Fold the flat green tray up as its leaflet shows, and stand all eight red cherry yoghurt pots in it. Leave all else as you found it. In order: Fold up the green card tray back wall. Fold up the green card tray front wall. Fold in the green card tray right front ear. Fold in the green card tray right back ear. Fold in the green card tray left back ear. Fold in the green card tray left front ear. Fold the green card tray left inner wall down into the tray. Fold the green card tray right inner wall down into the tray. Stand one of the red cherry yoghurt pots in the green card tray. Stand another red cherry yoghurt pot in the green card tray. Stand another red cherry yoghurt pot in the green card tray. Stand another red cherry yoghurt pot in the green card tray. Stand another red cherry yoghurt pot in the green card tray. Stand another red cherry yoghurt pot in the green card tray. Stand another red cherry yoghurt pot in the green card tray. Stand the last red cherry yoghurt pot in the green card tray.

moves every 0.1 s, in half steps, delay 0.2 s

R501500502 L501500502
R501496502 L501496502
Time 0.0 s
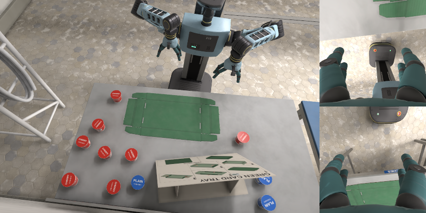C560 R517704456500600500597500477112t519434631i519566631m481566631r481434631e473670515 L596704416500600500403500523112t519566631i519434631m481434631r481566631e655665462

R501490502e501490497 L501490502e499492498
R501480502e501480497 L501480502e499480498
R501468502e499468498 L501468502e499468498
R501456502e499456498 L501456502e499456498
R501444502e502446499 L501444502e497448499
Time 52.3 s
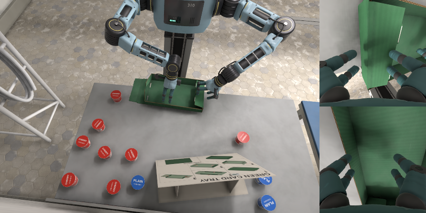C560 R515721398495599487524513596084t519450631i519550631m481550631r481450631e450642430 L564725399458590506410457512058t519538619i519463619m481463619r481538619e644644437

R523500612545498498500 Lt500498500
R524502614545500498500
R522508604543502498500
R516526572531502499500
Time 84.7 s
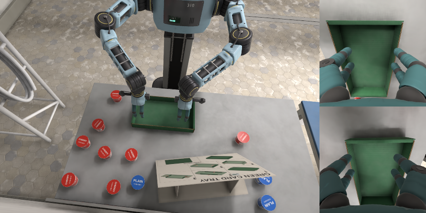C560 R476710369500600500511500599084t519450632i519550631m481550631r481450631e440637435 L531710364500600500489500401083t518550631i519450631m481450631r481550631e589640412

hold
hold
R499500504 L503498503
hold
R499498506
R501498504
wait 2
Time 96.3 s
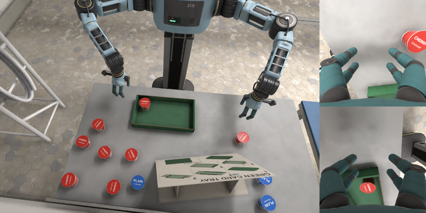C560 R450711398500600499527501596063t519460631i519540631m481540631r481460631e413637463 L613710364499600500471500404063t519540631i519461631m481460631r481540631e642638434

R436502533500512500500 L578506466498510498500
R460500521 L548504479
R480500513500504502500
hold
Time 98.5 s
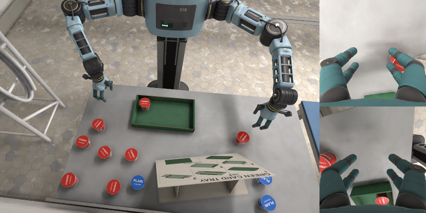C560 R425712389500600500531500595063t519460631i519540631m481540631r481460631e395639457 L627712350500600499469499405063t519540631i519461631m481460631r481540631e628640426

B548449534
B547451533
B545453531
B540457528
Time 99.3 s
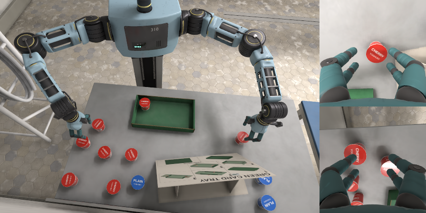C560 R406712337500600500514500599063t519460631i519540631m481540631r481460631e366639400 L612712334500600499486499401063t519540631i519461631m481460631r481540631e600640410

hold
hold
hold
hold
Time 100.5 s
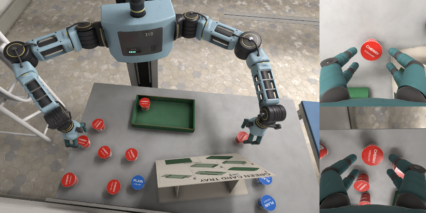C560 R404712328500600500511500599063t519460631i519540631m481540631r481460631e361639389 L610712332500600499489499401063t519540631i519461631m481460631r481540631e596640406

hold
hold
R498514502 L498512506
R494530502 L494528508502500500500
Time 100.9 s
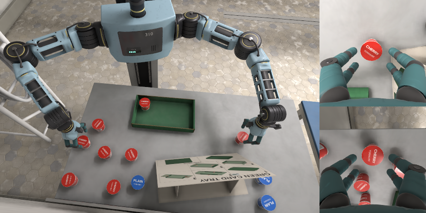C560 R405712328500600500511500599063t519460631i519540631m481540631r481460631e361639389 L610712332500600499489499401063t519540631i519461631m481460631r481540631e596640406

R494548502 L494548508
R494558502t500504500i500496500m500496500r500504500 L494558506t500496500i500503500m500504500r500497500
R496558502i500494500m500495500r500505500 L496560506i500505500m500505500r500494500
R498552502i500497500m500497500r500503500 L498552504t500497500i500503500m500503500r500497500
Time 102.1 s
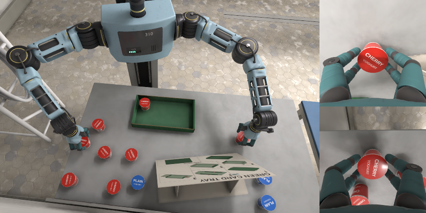C560 R404725328500600500511500599048t519468631i519532631m481532631r481468631e363642387 L609725333500600500489500401048t519532631i519468631m481468631r481533631e594645404

Rt500502500i500495500m500499500r500505500 Lt500495500i500505500m500506500r500495500
Ri500498500m500497500r500502500 Lt500499500i500502500m500502500r500498500
Rt500505499i500493499m500492498r500507499 Lt500496499i500507499m500507498r500493499
R500494502t500507498i500490497m500488497r500510497 L500494502t500493498i500511497m500511497r500489497
R500478502 L500476502
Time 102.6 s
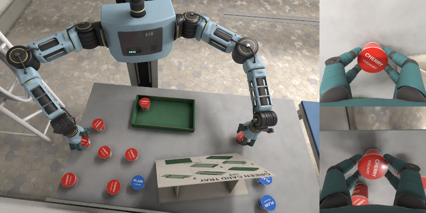C560 R404725328500600500511500599041t519471631i519529631m481530632r481471631e363642387 L609725333500600500489500401041t519528631i519471631m481471632r481529631e594645404

R500454502i500491498r500509498 L500452502i500510498
R500426502 L498424502i500509498r500491498
R498406502 L498406504
R498408502 L498408504
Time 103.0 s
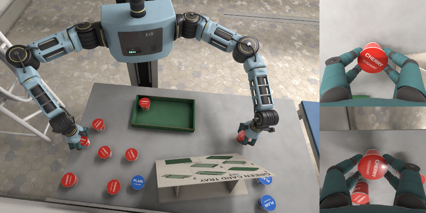C560 R404723328500600500511500599038t519473630i519527631m481528631r481472631e362641388 L609723333500600500489500401038t519527631i519473631m481473631r481527631e595644405

R500424502 L500424504
R500452502 L500452502
hold
hold
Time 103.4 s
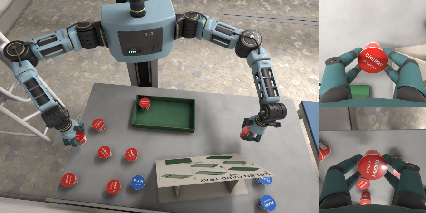C560 R404708328500600499511501599037t519473630i519527631m481528631r481472631e361639390 L609708333500600500489500401038t519527631i519473631m481473631r481527631e596639407

L498496502
hold
hold
R518498511 L480498509
R541498522 L459498516
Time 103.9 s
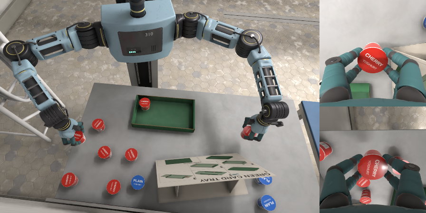C560 R404706328500600500511500599037t519473630i519527631m481528631r481472631e360639391 L609706333500600500489500401038t519527631i519473631m481473631r481527631e596639408

R574498537e515488477 L427498529
R602496551 L400496538
R621496562 L378496547
R633496568 L366496550e511490525
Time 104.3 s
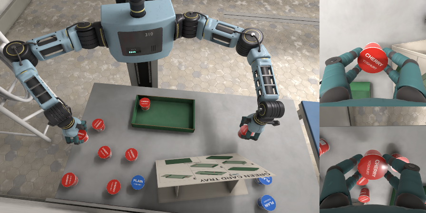C560 R409706330500600500511500599037t519473630i519527631m481528631r481472631e361638390 L604706334500600500489500401038t519527631i519473631m481473631r481527631e598638410

R637496570 L360496552e505486514
R639496570 L358494552
R639496570e571480425 L356496552
R641498570e584480422 L355496554
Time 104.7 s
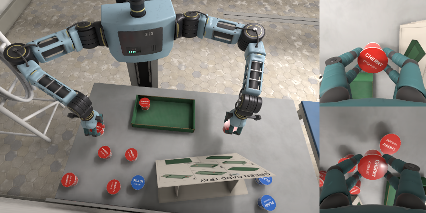C560 R428706340499600499511501599037t519473630i519527631m481528631r481472631e366636382 L585706341501600500489500401038t519527631i519473631m481473631r481527631e600636415

R641498570e596478422 L355496554
R641498570e608482425 L357496554
R641498570e619488429 L358498552
R637502568e625496438 L362506550
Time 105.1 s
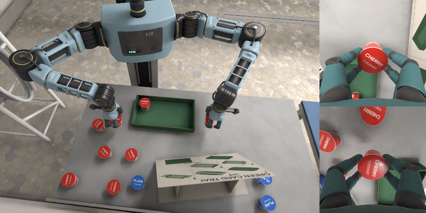C560 R447706349499600499511501599037t519473630i519527631m481528631r481472631e378633370 L566706347501600499489500401038t519527631i519473631m481473631r481527631e599635414

R617530559e616512449 L386534543
R590558548e596526462 L414564532
R555582530 L449584520
R527588517 L473586513
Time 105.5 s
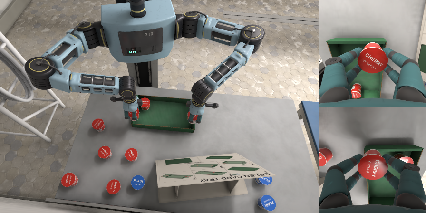C560 R471706360499600499511501599037t519473630i519527631m481528631r481472631e397631360 L542707355501600499489500401038t519527631i519473631m481473631r481527631e596634407

R510578506 L488572505
R502562504t500504500i500494499m500493499r500507499 L496556504500498500500t500496500i500507499m500507499r500493499
R500540502t500501500i500498500m500498500r500502500 L498536504t500499500i500502500m500502500r500498500
Rt500499500i500501500m500501500r500499500 Lt500501500i500499500m500499500r500501500
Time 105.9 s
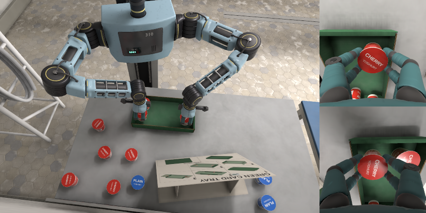C560 R478719364499600500511500599037t519473630i519527631m481528631r481472631e407638357 L536720358500600500489500401038t519527631i519473631m481473631r481527631e593638402

Rt500497500i500503500m500503500r500497500 Lt500503500i500497500m500497500r500503500
Rt500495500i500505500m500505500r500495500 Lt500505500i500495500m500495500r500505500
Rt500491500i500509500m500509500r500491500 Lt500509500i500491500m500490500r500509500
Rm500507500r500493500 Li500493500m500492500r500507500
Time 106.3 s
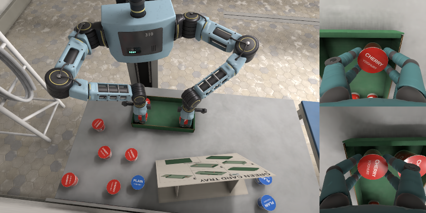C560 R478724364500600500511500599041t519471631i519529631m481530631r481470631e407640357 L536724358500600500490500401042t519529631i519471631m481471631r481529631e592640401

Rt500496500i500505500m500504500r500496500 Lt500504500m500495500
hold
hold
hold
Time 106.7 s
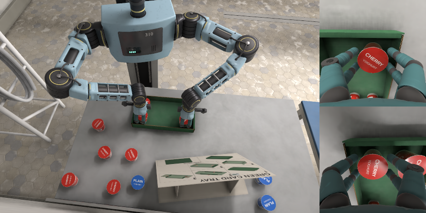C560 R478724364500600500511500599056t519463631i519536631m481536631r481464631e407640357 L536724358500600500490500401057t519537631i519464631m481464631r481536631e592640401

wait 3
R498500502
hold
hold
R498480502 L498486502
R496456500t500496500i500504500m500504500r500496500 L498470500
R486430489500502498500 L496446500
R471418475500506498500i500504500m500504500r500496500 L490430496t500505500i500496500m500495500r500505500
R444432449498514496500 L471430483498492502500
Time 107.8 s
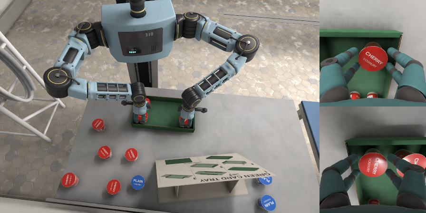C560 R477721363500600500511500599060t519462631i519538631m481538631r481462631e407639357 L536722358500600500490500401058t519537631i519463631m481463631r481537631e592640401

R417458424498522496500 L447444468498484506500i500496500r500504500
R400482405498526496500e404490542 L426464453498476508500e454484446
R391496397498530496500 L410482444498472510500
R389500395496530494500 L403494438498470510500
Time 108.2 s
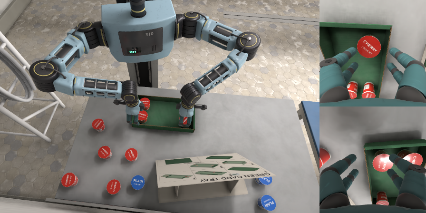C560 R469711355502600499518501598065t519459631i519541631m481541631r481459631e397635360 L531712355499600499494499400066t519542631i519459631m481459631r481541631e591636400

R389500395494530496500 L401500437498468510500
R389500397494530496500 L401500437495468512500
R391500397494530496500 L401502437495468512500
R391502397496530496500 L401502437495468512500
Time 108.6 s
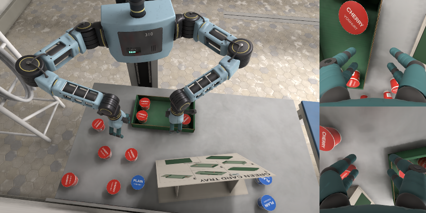C560 R452711339505600497533501594065t519459631i519541631m481541631r481459631e383635367 L517711345494600498511499401067t519542631i519459631m481458631r481541631e582636390

R391502395496530496500 L403502438495468512500
R391502395496530496500e481504517 L401502437495468512500
R391500395494530496500 L403502438493468512500e412512462
R391500395494530496500 L403502438493468512500e407514466
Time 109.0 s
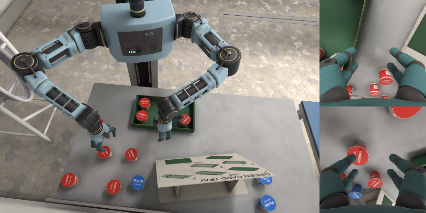C560 R436711322507600495548501588065t519459631i519541631m481541631r481459631e375637372 L501711335489599495527498404067t519542631i519459631m481458631r481541631e570638382

R391498395494530494500 L403500438493468512500
R391500395494530496500 L403502438495468512500
R393500397494532496500 L403502438495468512500
R397500397494530496500 L409502440496468510500
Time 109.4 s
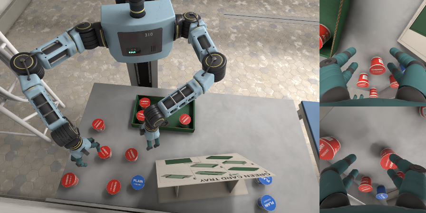C560 R418712305510599492562501579065t519459631i519541631m481541631r481459631e374638373 L486712324485598491543498410067t519542631i519459631m481458631r481541631e556640376

R402500403494528496500 L416502446496472510500
R418500418496524496500 L432500455496476508500
R435500437496520498500 L449500468496482506500
R462498460 L469498481496488504500
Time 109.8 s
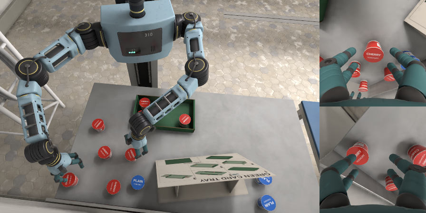C560 R402712289511599489573500568065t519459631i519541631m481541631r481459631e378640370 L471712315481597487557500418067t519542631i519459631m481458631r481541631e539644374

hold
hold
hold
hold
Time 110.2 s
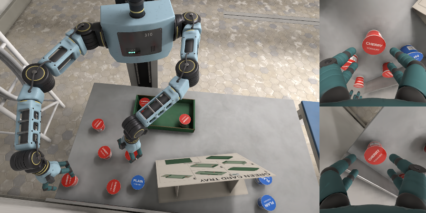C560 R395712282511598487578499563065t519459631i519541631m481541631r481459631e385643365 L466712311480597485563500422067t519542631i519459631m481458631r481541631e530646374

hold
hold
hold
R506496506 L506500504
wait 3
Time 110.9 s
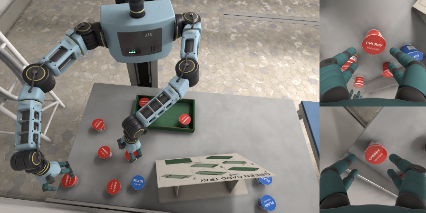C560 R395712282511598486578500563065t519459631i519541631m481541631r481459631e385643365 L466712311480597484563500422067t519542631i519459631m481458631r481541631e530646374

hold
R508514504 L504514502
R512530507 L508532502
R514548507 L508550504
R510558506t500504500i500496500m500496500r500504500 L506560504t500495500i500505500m500504500r500495500
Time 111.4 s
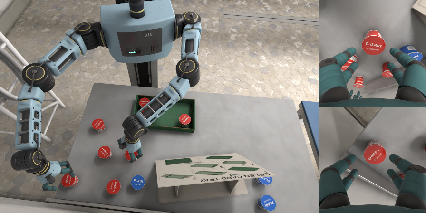C560 R396712282511598486578500563065t519459631i519541631m481541631r481459631e385643365 L466713311480597484563500422067t519542631i519459631m481458631r481541631e531646374

R506560506i500494500m500494500r500506500 L504562504
R504554506i500496500m500496500r500504500 L502556504t500499500i500501500m500501500r500499500
R504536504t500503500i500495500m500495500r500505500 L502538504t500496500i500507500m500507500r500493500
R502520504t500501500i500499500m500499500r500501500 Lt500499500i500501500m500501500r500499500
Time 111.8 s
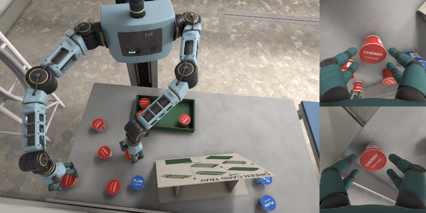C560 R397721283511599487578500563060t519462631i519538631m481538631r481462631e386647365 L467721311480597484563500422061t519538631i519461631m481460631r481539631e529650374

Rr500499500 Lt500496500i500506500m500505500r500494500
Rt500505500i500495500m500495500r500505500 Lt500495500i500505500m500505500r500495500
hold
Rt500505500i500495500m500495500 Lt500495500i500505500m500505500r500495500
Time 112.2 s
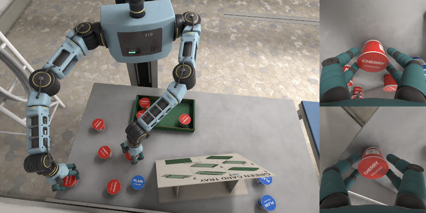C560 R397726283511598487578500563055t519464631i519535631m481535631r481464631e387650364 L467726311480597484563500422055t519536631i519465631m481464631r481535631e528653375

Rt500505500i500495500m500495500r500505500 Lt500495500i500505500m500505500r500495500
Rt500505500i500495500m500495500r500505500 Lt500495500i500505500m500506500r500495500
Rt500505500i500495500m500495500r500505500 Lt500495500i500505500m500506500r500494500
Rt499500500i500495500m500501500r500499500 Lt500499500i500502500m500502500r500498500
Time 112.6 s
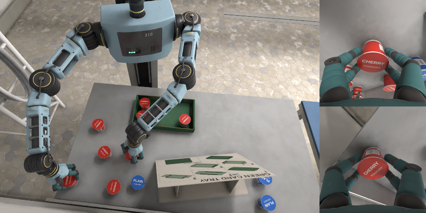C560 R397726283511598486578500563046t519469631i519531631m481531631r481469631e388650364 L467726311480597484563500422045t519531631i519470631m481469631r481530631e528653375

Rt500502500i500495499m500495499r500505499 Lt500496499i500507498m500507498r500493498
Rt500506499i500491498m500489498r500510498 Lt500494498i500512497m500511497r500489497
Rt500507498i500491497m500488497r500512497 Li500511497
R502492504i500493498m500492498r500508498 L504496504m500509498
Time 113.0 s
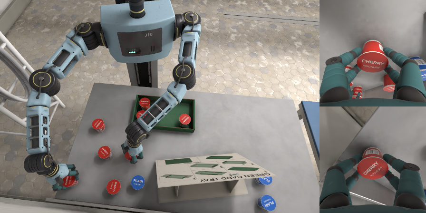C560 R397726283511598486578500563040t518472631i519528631m481530631r481470631e388650364 L467726311480597484563500422040t519528631i519472631m481472632r481528632e528653375

R502476504t500504499i500494499m500494499r500506499 L504478504r500491498
R502452504r500505499 L502454504
R502424506 L502424502
R502404506 L502406504
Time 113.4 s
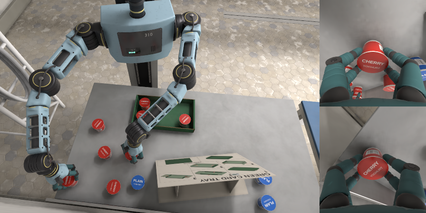C560 R397726283511598486578500563038t519473630i519527631m481528631r481473631e387649364 L467726311480597484563500422038t519527630i519473631m481473631r481527631e528653375

R502406506i500493498m500492498r500506499 L504408504
R502422504t500505499i500492498m500491498r500507499 L502424504
R504450504t500506499i500490498m500490498r500508499 L504452502
Ri500491498m500491498r500509498 L502474504
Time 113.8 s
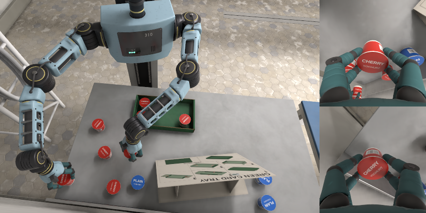C560 R397713283511598486578500563038t519473631i519527631m481528631r481473631e384643366 L467714311480597484563500422038t519527630i519473631m481473631r481527631e531646374

hold
hold
hold
hold
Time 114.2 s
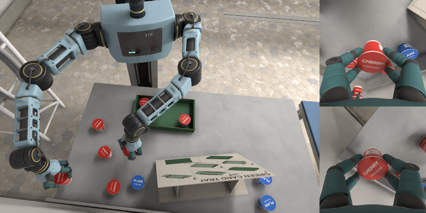C560 R397707283511598486578500563037t519473631i519527631m481527631r481473631e383641366 L467708311480597484563500422038t519527630i519473631m481473631r481527631e532643374

R517498517500496500500 L513498515500504500500
R537498532500492500500 L527498525500508500500
R566496555500486500500 L548496544500514500500
R589494572500482500500e465482528 L565496559500518502500
R606494587500476500500e467480529 L579496574500524502500
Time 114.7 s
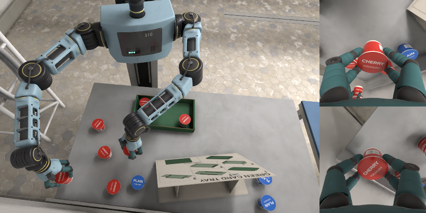C560 R398707283511598487577500564037t519473631i519527631m481527631r481473631e382641367 L467708312480597484562500422038t519527630i519473631m481473631r481527631e534643374

R616494595500474500500e475484521 L588496582500526500500
R620496598500472500500e483486515 L592498586500528500500
R622496600502472498500 L594496588502530500500
R622496600502472498500 L594496588502530500500
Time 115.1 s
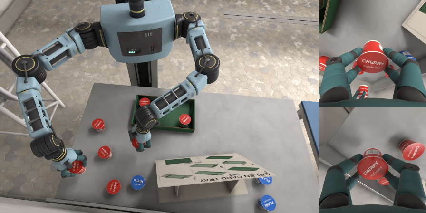C560 R413707295512598487569501572037t519473631i519527631m481527631r481473631e376638372 L478707322478597486553500415038t519527630i519473631m481473631r481527631e551640375

R624496600502472498500 L594496590502530500500
R624496600500472498500 L594498590502530500500
R624496600502472500500 L594498590502530500500
R622496600502472500500e537488472 L594498588502530498500
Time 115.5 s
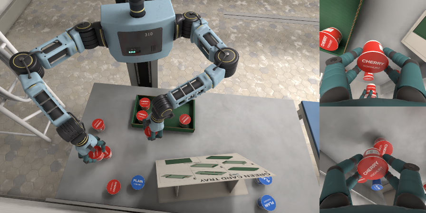C560 R432707310514598489558501581037t519473631i519527631m481527631r481473631e375636373 L493707335476596489539499408038t519527630i519473631m481473631r481527631e569638381

R622496598502472500500 L594498588502530498500
R622496598500472498500 L594498588502530498500
R622496598500472498500 L594498588502528500500
R622496600500472498500 L594496588500528500500e576500602
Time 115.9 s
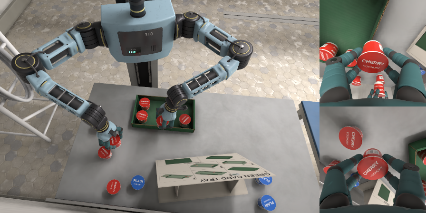C560 R450706325515599492546501589037t519473631i519527631m481527631r481473631e379635370 L507707348475597493524499403038t519527630i519473631m481473631r481527631e584638392

R620498599502472500500 L594496588500530500500e565502605
R620498598502472500500e590490458 L594496588500530500500e559504613
R618498597502472498500 L590500588502530500500
R618498597500472498500 L584514582502528500500
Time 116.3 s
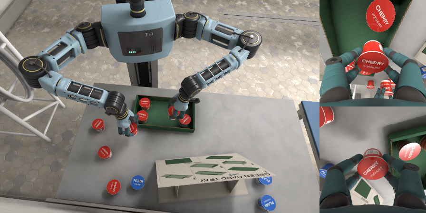C560 R469706340516599494532501595037t519473631i519527631m481527631r481473631e389633364 L521707362474596497509499400038t519527630i519473631m481473631r481527631e596638408

R614506595500474498500 L575532573502526498500
R597532578500478498500 L552556552
R571562559500484498500 L531574533
R542582536 L513578515
